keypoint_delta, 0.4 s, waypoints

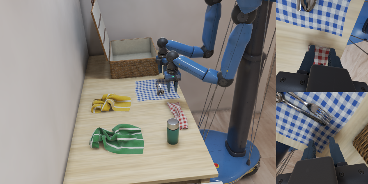R 129 846 1659, 0 100 0, -69 0 72, 34. L 167 840 1399, 0 100 0, 100 0 9, 34. Base. Camera 926, -3 52 86, 100 6 0

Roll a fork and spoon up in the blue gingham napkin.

R512502496480500487521500512 L508504515 B500500500
